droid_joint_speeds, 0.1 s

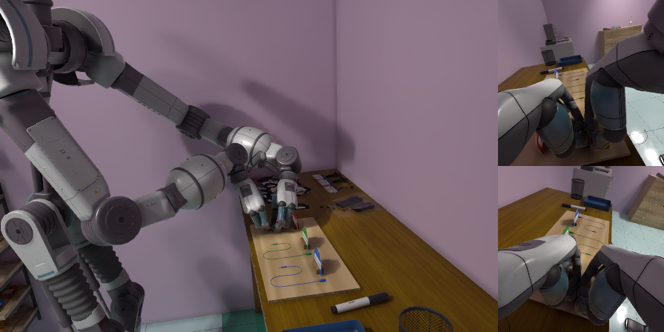R joints 31 2 -54 88 -13 -108 138, 579 89 18, 31 20 -93, 11 -98 -17, 0, tips 24 49 133, 28 65 135, 9 54 85. L joints 49 32 -62 71 103 -62 -53, 604 70 11, -36 -22 -91, -28 95 -11, 0, tips 24 -48 135, 28 -65 136, 9 -56 79. Torso joints 563. Base. Camera 622 -949 535, -8 96 -28, 99 6 -8

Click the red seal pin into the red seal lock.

[0.00, -0.01, 0.00, -0.03, -0.01, 0.02, 0.01, 1.00, 0.000, 0.000, 0.000, 0.000, 0.000, 0.000, 0.000, 0.000, 0.000, 0.00, 0.00, 0.00, 0.00, 0.00, 0.00, 0.00, 1.00, 0.000, 0.000, 0.000, 0.000, 0.000, 0.000, 0.000, 0.000, 0.000, 0.000, 0.000, 0.000, 0.00]
